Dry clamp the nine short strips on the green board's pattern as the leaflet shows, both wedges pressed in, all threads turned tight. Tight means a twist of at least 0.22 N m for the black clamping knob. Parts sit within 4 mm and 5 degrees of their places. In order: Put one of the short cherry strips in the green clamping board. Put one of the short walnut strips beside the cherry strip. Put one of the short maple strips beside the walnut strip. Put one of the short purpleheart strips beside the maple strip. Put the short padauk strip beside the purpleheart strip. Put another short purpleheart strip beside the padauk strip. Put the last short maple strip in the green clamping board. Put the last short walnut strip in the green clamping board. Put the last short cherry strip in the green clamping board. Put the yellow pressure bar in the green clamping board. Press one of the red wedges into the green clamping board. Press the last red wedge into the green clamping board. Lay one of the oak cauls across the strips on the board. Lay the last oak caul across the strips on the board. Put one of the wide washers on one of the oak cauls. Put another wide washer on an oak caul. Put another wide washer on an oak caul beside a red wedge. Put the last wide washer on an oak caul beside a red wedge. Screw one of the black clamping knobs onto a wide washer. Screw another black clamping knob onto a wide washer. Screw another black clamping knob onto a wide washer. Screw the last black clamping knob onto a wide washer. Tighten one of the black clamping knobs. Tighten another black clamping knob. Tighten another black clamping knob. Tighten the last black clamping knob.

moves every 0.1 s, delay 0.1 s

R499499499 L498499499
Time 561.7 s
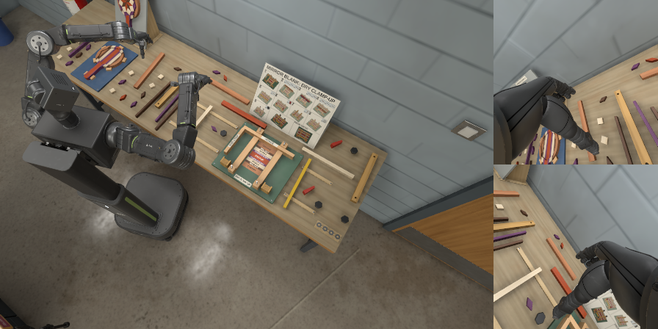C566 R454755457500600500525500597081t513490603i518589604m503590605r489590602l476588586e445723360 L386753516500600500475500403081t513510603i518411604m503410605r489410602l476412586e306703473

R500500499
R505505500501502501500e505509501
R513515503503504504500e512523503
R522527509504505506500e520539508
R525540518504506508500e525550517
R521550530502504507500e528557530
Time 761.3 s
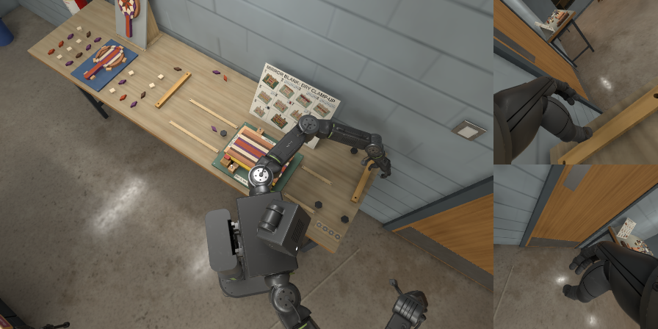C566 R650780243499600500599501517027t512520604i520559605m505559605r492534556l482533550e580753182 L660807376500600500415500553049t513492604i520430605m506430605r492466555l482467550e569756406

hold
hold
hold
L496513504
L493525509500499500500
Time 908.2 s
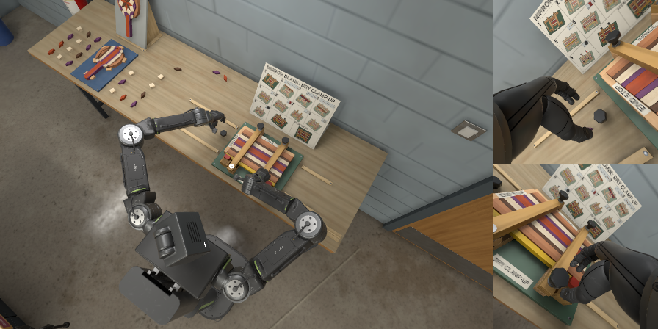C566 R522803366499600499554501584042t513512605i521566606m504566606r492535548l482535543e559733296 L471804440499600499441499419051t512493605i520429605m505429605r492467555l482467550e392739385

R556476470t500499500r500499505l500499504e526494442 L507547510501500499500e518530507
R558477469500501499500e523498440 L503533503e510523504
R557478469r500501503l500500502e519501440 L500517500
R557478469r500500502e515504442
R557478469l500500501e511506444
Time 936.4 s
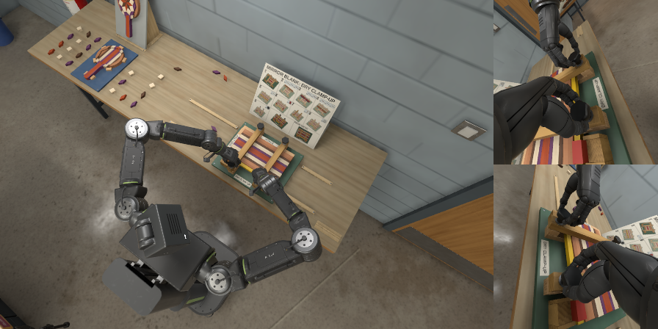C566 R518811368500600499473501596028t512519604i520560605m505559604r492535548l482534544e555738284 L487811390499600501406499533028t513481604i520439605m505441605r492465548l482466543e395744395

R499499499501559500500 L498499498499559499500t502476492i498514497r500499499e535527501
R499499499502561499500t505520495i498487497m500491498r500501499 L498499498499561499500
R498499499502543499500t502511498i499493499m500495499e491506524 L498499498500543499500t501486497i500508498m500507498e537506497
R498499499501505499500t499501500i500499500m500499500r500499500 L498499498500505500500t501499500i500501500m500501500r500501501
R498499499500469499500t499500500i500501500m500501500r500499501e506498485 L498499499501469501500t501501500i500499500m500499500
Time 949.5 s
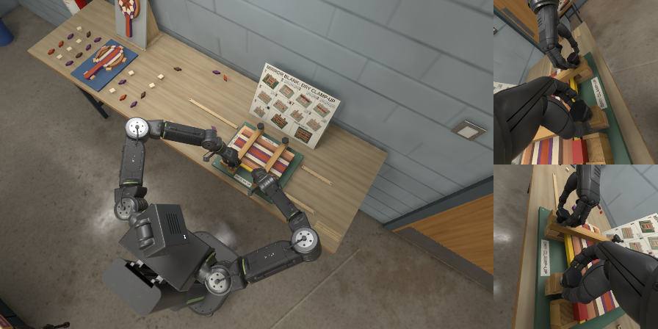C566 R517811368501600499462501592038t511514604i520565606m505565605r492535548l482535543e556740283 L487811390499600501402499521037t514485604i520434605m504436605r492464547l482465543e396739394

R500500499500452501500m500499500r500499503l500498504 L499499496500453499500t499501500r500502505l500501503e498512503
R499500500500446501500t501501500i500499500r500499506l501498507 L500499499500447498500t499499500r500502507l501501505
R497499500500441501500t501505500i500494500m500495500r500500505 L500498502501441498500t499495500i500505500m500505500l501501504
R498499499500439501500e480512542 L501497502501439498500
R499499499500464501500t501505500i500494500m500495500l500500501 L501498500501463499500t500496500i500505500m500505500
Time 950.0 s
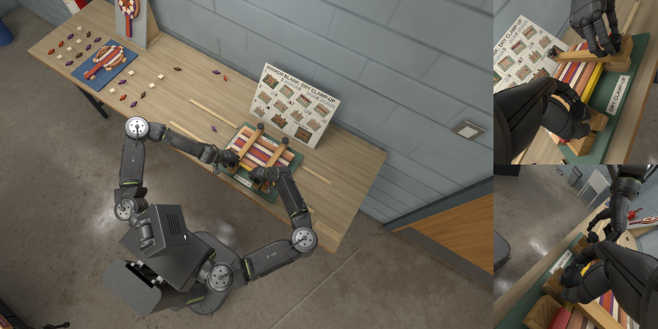C566 R518811368501600500409501541036t512515604i520563606m505564605r492533554l482533549e555755289 L486811389499600499413499450037t513485604i520436605m505436605r492466554l482467549e398739394

R499499499500504500500t500499500i500498500m500495500 L500499498501503499500t500501500i500498500m500504500e499500500
R499499499500538499500t500512497i499492498m500495498r500500499l500500499 L499499498501538500500t502488498i499505499m500505499r500500499l500500499e479497500
R499499498500555499500t501525493i498487496m500490496r500500497l500500498 L498499498500555501500t503475493i499511497m500509496r500500498l500500498
R500498499501558500500t503533488i498483495m499487495 L499499498500558500500t503469489i498516496m500514494r500500497
R500498499501555501500r500500498l501500498e506469478 L500499499500555499500m500515494l501500498
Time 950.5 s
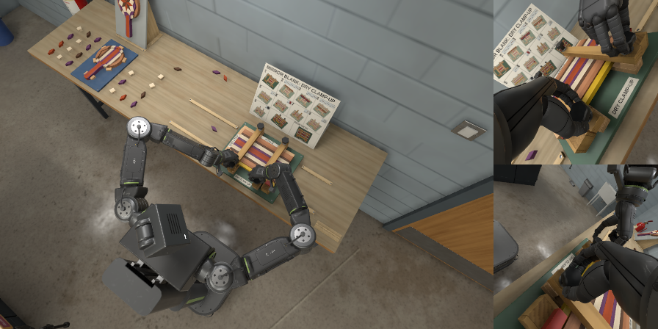C566 R518811368501600499415502552028t512518604i521559605m505559605r492534553l482533549e556751286 L487811389498600500408498462028t512480604i520438605m505440605r492466554l482467548e396738394

R499498499501552501500t505532488i497482495m500486495r500500498l501500498 L500498500500551498500i498518495m500517493r500500498l501500498e495512502
R499498498501550501500t504530489i497483495m500487495r500500498e497471496 L500498500499550498500r500500498
R498499498501550501500t504525492i497485496m500488496r500500498l500500498e499490498 L500498499499551499500t504473490i498517496m500516494r500500498l500500498
R498499499501553500500t503521494i497487497m500490497r500500498l500500498 L500498499499554499500t503475491i498516496m500515495r500500498
R499498499501557500500t504517495i497489497m500492497r500500498 L500498498499557499500t501477492i498515496m499514495r500500498l500500498
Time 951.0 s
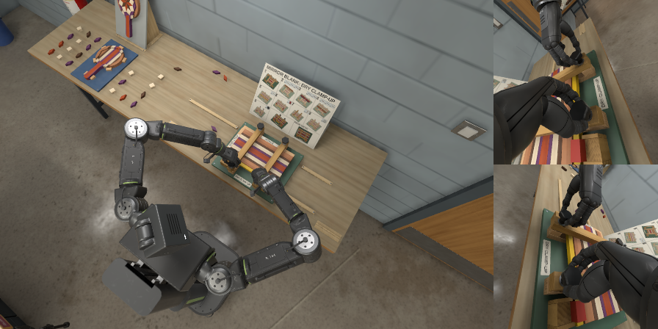C566 R518811368501600499469501595027t511519604i522559606m505559605r492534551l483533546e556741283 L487811390499600501405499530027t512480604i520439605m505440605r492466551l483467546e395745395

R499498500501560500500t504514497i498490498m500493498r500501498l500501498e492507524 L499498498499560499500t501479494i498514497m499512496r500499498l500499498
R499498500501561500500t503512497i498491498m500494498l500500499e485501535 L499499498499560499500t500482495i499512497m500511496e547516497
R499498500501533499500t501506499i499496499m500498499 L499498498500533499500t500492498i500505499m501505498r499500500l500500501
R499498499501493499500t499501500i500501500m500501500r500499501l500500501e500495498 L499498499500493500500t501500500i500499500m501500500r500501501e497493500
R499498498500460499500t500501500m500502500l500500501 L498498499501459500500t501500500m500499500
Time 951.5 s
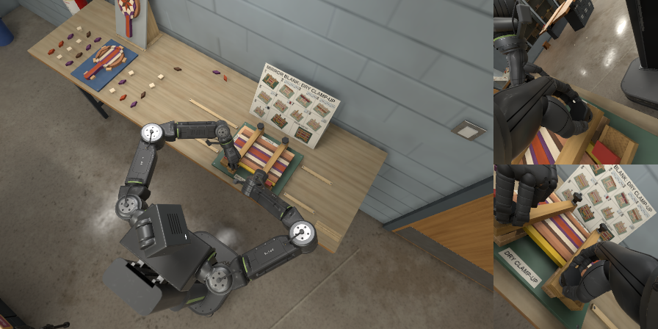C566 R518811368499600500546500589029t512517604i521559606m505559605r492535548l482533544e553742291 L487811390500600500455500590028t511481604i521439605m505440605r492466548l482466544e408755395

R499499498499444500500t500500499i500502500m500502500 L498499499500444500500t501501500i500498500m500499500e463478501
R499500498500442500500t499499500i500503500m500502500 L499499499500441499500t501501500i500498500m500498500
R500499500501445500500t499496500i500504500m500503500 L499499499500444499500t501503500i500496500m500497500
R501498501502448501500t500495500i500504500m501505500r500500502l500500501e505516494 L500499499500447499500t501505500i500496500m500496500r500500502l500500501
R501497501501451501500t501497500i499502500 L499498497500451498500t500504500m500498500r500499504l500501502e500463493
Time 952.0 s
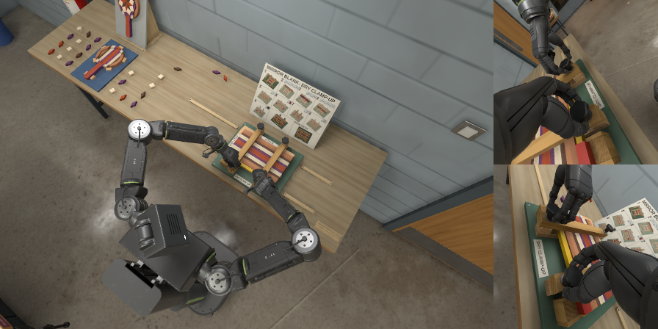C566 R517811368501600499470502595037t511515604i521564606m505565605r492534549l482533545e556740283 L487811390498600501405498531036t512484604i520434605m505436605r492467549l482467545e396741395

R500498500501453501500t501499500m500501500r500501504l500501503 L499498497499454498500t500502500i500501500r500500504e501483496
R499499499500451501500m500498500r500500503l500500503 L499498497500452499500m500501500r499500503
R498500500500446501500t501501500i500498500m500499500r499500503l501499504 L500498499500446499500t500499500i499501500r499500503l500499503
R498500500500441501500t500505500i500494500m500495500r499500503 L501498500501441498500t500495500i499505500m500506500
R499500499500439501500t500505500m500495500r500500502e480518542 L501498500501438498500
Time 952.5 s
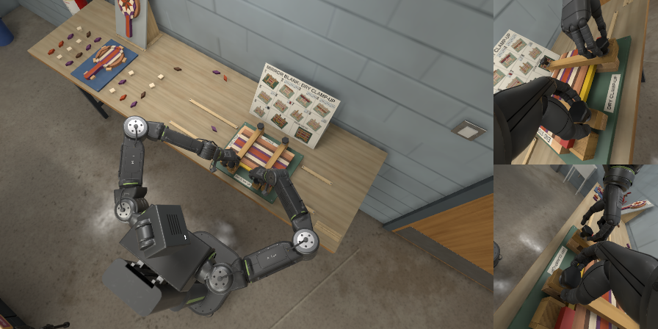C566 R518811368501600500413502549039t512513604i520565606m505566605r492534554l482533549e555754290 L486811389498600499409498458039t512486604i520434605m505435606r491467555l482467548e398738394

R499499499500451501500i500494499m500495500 L501498499501451498500t500496500i500505500m500506500
R499499499500471501500t500501500i500498499m500495500e486500524 L500498499501471499500t500501500i500505500m500504500e521503499
Rt500506499i500495499m500498499 L500499498501488500500t502492499i500503500m500504499r500500499
R499499498t501518496i499490498m500493498r500500498l500500498 Lt503480495i499507498m499508496r500500498l501500498
Rt503529490i498484496m500488495 Lt504475493i499509497m499510496r500500497
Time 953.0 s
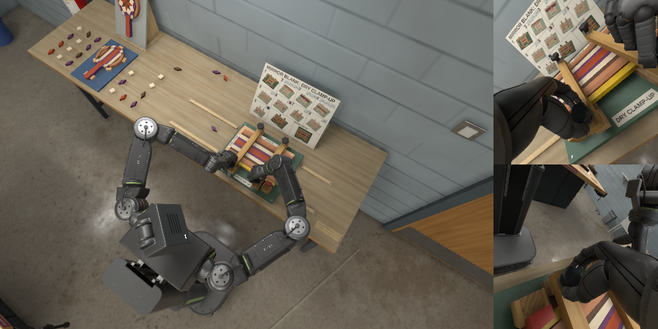C566 R518811368500600500400500499030t513517604i520560605m505560605r492534556l483532550e550756299 L487811390501600500443500418031t511484604i520440606m505441606r491466555l482467550e406739394

Rt503531488i498483495m500487495r500500497
R499499498500512499500t504532488i498482495m499486495l501500498 L499499499500513500500t504477493i499511497m500511496r500500498l500500498
R499499498500532499500r500500498 L499499499500533500500t504474492i498513497m500513496r500500498e479499501
R499499498500550500500t504530489i498483495m499487495r500500498l501500498 L499499499500550500500t504471490i498514496m500514495r500500498l500500498
R500499499501559500500t505527491i498485496m500489496r500500498l500500498e517482463 L499500499500558500500t503474492i498513497m500512496r500500498l500499498e478498499
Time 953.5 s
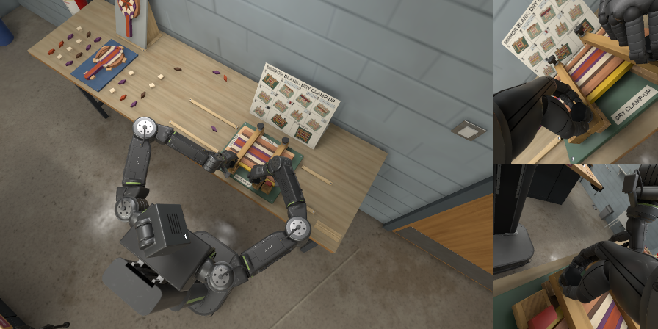C566 R518811368501600500401501512027t511518604i521559605m505558605r492534552l483533547e552755296 L487811389500600500432500427028t512482604i520440605m505441605r491467552l482467547e403739394

R500499499501558501500t505522494i498488497m501492497r500500498l500500498 L499500499500558500500m500513495r500500498
R500499499501554501500t504518495i498490497m500494498r500500498l500500498 L499499499500554499500t502473491i498515496m500514495r500499498l500499498
R499499498501550501500t503514497i498492498m500496499r500500498l500501498e499462489 L500499500500549499500t502476492i499514496m501513495r500499498
R499499498501549500500t503512497r499501498e495462497 L500499500500548499500t502478493r500499498
R498499498501548500500t502514497i498490498m500494499 L499499499499548499500t501479494i499513497m500512496l500499499
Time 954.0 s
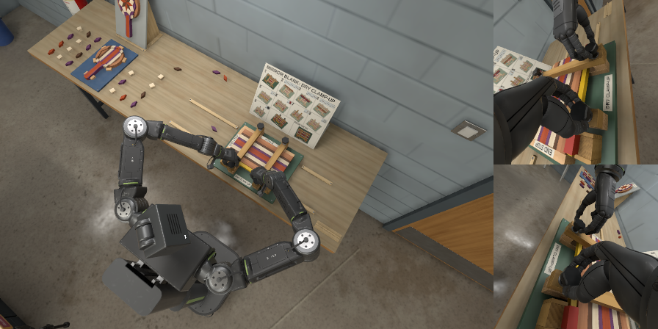C566 R518811368501600499448501585029t512518604i520560605m505559605r492533549l482533544e556740284 L487811390498600501400498506028t513481604i520440605m505441605r492466549l482465544e395740394

R498499498500550500500t503521494i498486497m500490497l500501500 L499499499498552499500t501479494i498512497r500499499
R498499499501555500500t504525492i498484496m500488496r500501499 L499499498498556499500t500480494m500511496
R499499499501559500500t505525492e493506521 L499499498499560499500i498512497r500499499
R499499500502561500500r500501499l500501499 L499499498499561499500t500481494r500499499
R498498500t502513497i499492498m500494498e491506523 Lt500490498i499506499m500506498e534507497
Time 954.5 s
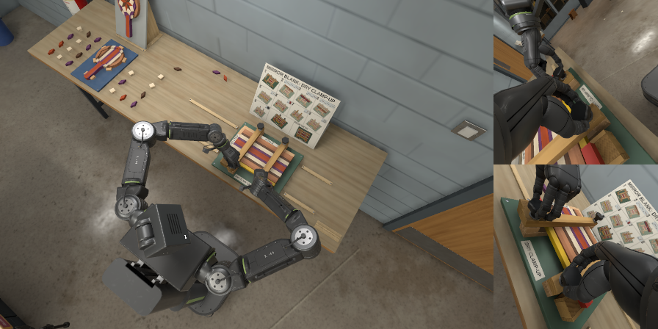C566 R518811368500600499516501599028t512519604i520560606m506560605r492535547l482534543e554738287 L487811390500600501429499570028t513481604i520439605m505441605r492465547l481465543e401752396

R498499500501501499500t499500500i500501500m500501500r500499500l500499500e500501501 L498499499499500500500t501500500i501500500m499500500r500501501
R498499499500465499500i500502500m500502500l500499501e506498484 L498499499500465501500t501501500i500499500m500499500r500501501
R498499498499446499500t500500499i500503500m500502500 L498499499500446500500t501501500i500498500m500499500
R499499498500442500500t500499500i500502500m500502500 L498499499500442499500t501502500i499498500m500498500e467472499
R500499500501445500500t500497500i500502500m500502500 L499499499500444499500t500502500i500497500m500498500
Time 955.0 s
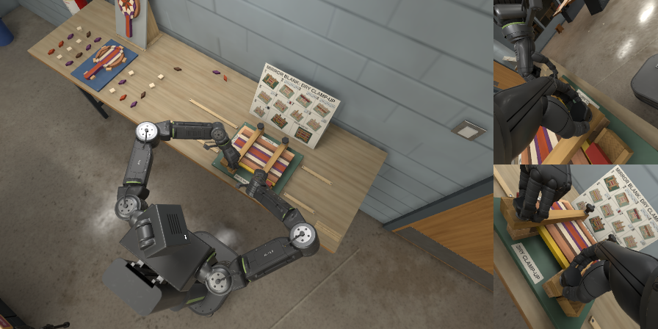C566 R518811367500600498506502600033t511517604i520563606m505563605r492534547l482534544e554738285 L487811390499600501423499564033t513483604i520437605m505438606r492465548l481464543e398749396

R500498501502449501500t500496500i500503500m500502500e505512494 L499499499500447499500t500504500i500497500m500497500
R500497502502452501500m500502500e508536496 L499498498499451499500t500503500i500497500e503456491
R500498500501453501500m500501500r500500503l501499502 L499498496499454499500i499500500r500500502l501502502e502477495
R500499499501451501500t501500500r500499503l501499503 L500499496499454499500t500501500i500501500r500501505l500501502e498506501
R499500499500447501500i500499500r500500506 L500499498500448499500l500501503e501521505
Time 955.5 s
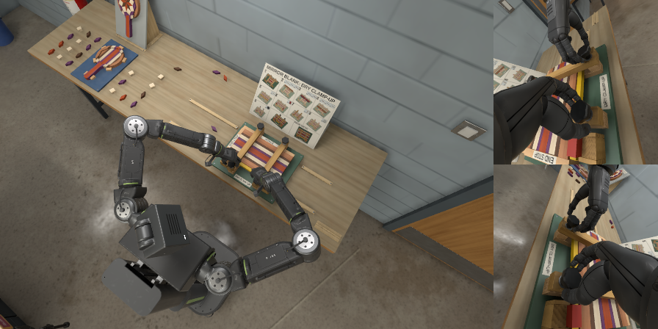C566 R518811368501600499442501582039t511513604i520566606m505565605r492534548l482534544e556745284 L487811390498600500400498500040t513487604i520433605m505435606r492465548l482465543e397735393

R498500500500442501500t501504501i500495500m500495500r500500506l500500505 L500498501501442498500t499495500i500504500m500505500r500501506l500501506
R498499500500439501500i500494500 L501497501502439498500i500505500m500506500e528511502
R499499499500454501500t500504500i500494500m500495500 L501498500502453498500i500505500m500506500
R499499499500491500500t500503499i500498499m500499499e497499507 L501499499501491499500t500496500i499500500m500499499
R499500498500529499500t501515496i499492498m500494498r500500498l500500499 L500499499501528500500t502491498i499504499m500504498r500500499l501500500
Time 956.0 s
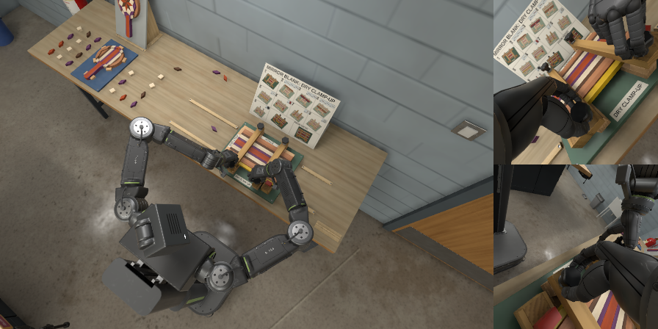C566 R518811368500600500401500514032t512516605i520561606m505561605r492534556l482533550e552756295 L487811389500600499430500428032t512483604i520439605m505440606r492467556l482467550e402741395

R499499498500552499500t502526492i498486496m500489496l500500498e514482467 L499499498500551501500t503479495i499510498m500510497r500500498l501500498e474495500
R499499498501558500500t504531489i498484496m499486495r500500497l501500498 L498499499500558500500t504469489i499516496m500516495r500500497
R499498499501556501500t506530489l501500498 L499499499500556499500i499517495m500516494l500500498
R499498499501552501500t506531489i498483496m499485495r500500498l501500498e501463486 L500498500500552498500t503470489i498518495m500518493r500500497l500500498e492509501
R499498498501550501500t506530489m500486495r500500498l500500498e497464494 L500498500500550498500t503472489e495531504
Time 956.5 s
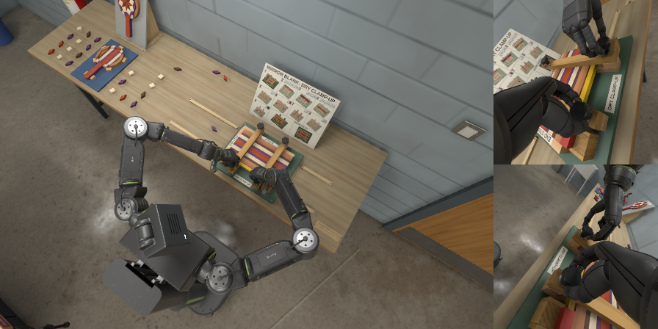C566 R518811368501600499433501574027t511519604i520560605m505559604r492534553l482533548e556745284 L487811389498600500401498488028t512480604i521439605m505440605r492467553l482467548e395739394

R498499498501550500500t505528490i498484495m500487495r500500498l500500498e498480497 L500499500499551499500t502473490i497516496m499516494r500500498l501500498
R498499498500552500500t504524492i498487496m500490496r500500498l500500498 L499499499499553499500t502476492i498513497m499513496r500500498
R498499499501556500500t505519495i498489497m500491497r500500498 L499499499499556499500t501479494i498512497m500512496r500500498l500500498
R498499499502559500500t506516496i498490498m500492498r500500498l500501498 L499499499499559499500t499482495i498511497m500511496r500500498
R498498500502561500500t505515497r500501498e487504532 L499499499499561500500t499484496m500510497r500499498l500500498e547516498
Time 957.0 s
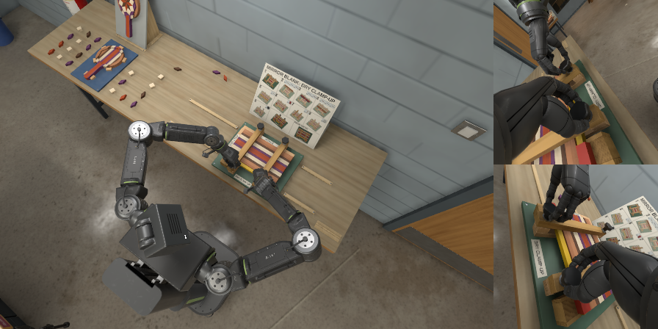C566 R518811368500600498505502600028t511519604i521560605m505560605r492533549l482533545e555742286 L487811390499600501422499562028t514480604i520439605m505440605r492467550l482467545e400754396

R498498500501543499500t502509499i499494499m500495499r500500499 L499499498499543500500t499491498i499506499m500506498r500500499l500500499e538501497
R498499500501505499500t499501500i500499500m500499500r500500501l500499501 L499499499500505500500t501499500i501501500m500501500r500500501l500500501
R498499499500469499500t499500500i500501500m500501500e506495484 L499499499500469500500t501500500i501499500m500499500e478486501
R498499498499448499500t500500499i500502500m500502500 L498499499501447500500t501500500i500498500m500498500
R499499498500442500500t500499500i500503500m500503500 L498499499500442499500t501501500i500498500m500498500
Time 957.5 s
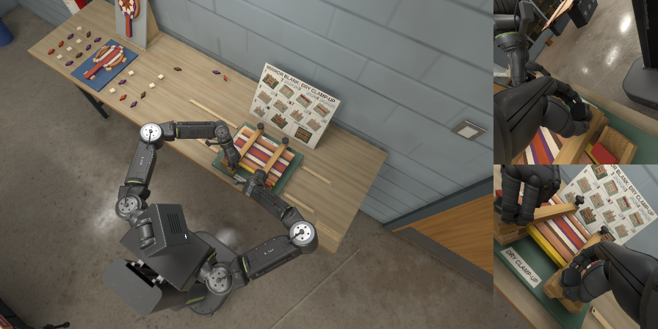C566 R518811368500600499525501597032t511517605i520562606m505561605r492534549l482533545e555740287 L487811389499600501437499577032t513483605i521438605m505439606r492467549l482467545e402752396

R499499499500444500500t500498500i500503500m500502500 L499498499500444499500t501502500i500497500m500498500e476467497
R501498501502449501500t501495500i500504500m500504500r500500502l500500501e504507493 L500498499500447498500t500505500i500496500m500496500r500500502l500500501
R501498501502452501500t501497500e506526498 L500498499500451498500r500500503l501501502e500457492
R501498501501453501500t501498500i500500499m501502500r500501504l500501503 L499498497499454499500t499502500i499500500m501499500r500500503l501501502e501476495
R500499499500452501500t501500500i500499500m501499500r500500503l500500503 L499499497499454499500r500499503l500501502e499498500
